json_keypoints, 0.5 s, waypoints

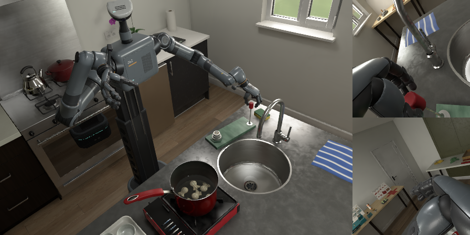R 512 -382 1584, 89 25 -37, 29 -96 5, 96, tips 17 -13 122, 29 106 123, 6 107 125, -18 107 121. L 630 400 1093, -1 0 -100, -95 -32 1, 34, tips 17 -23 123, 26 -73 125, 6 -73 124, -13 -41 67. Base. Camera 1239 -838 2100, -57 54 -62, 75 66 -11
{"right": {"points": [404.5, -411.7, 1629.2, 495.0, -326.2, 1581.4, 528.4, -437.2, 1587.0], "thumb": [16.8, -12.7, 121.9], "index": [29.1, 106.0, 123.5], "middle": [5.6, 107.0, 124.6], "ring": [-18.0, 106.8, 121.1]}, "left": {"points": [631.5, 399.2, 1213.3, 604.8, 391.0, 1093.6, 655.8, 408.1, 1093.1], "thumb": [16.8, -22.8, 123.4], "index": [25.9, -73.1, 124.5], "middle": [5.6, -73.2, 124.3], "ring": [-13.1, -40.6, 66.6]}, "base": [0.0, 0.0, 0.000]}

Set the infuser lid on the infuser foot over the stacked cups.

{"left": {"points": [631.3, 399.1, 1208.4, 608.3, 392.0, 1088.6, 652.3, 406.8, 1088.2], "thumb": [16.7, -26.1, 123.4], "index": [25.9, -68.0, 124.5], "middle": [5.6, -68.9, 124.3], "ring": [-13.1, -40.6, 67.2]}, "base": [-0.1, 0.0, 0.000]}
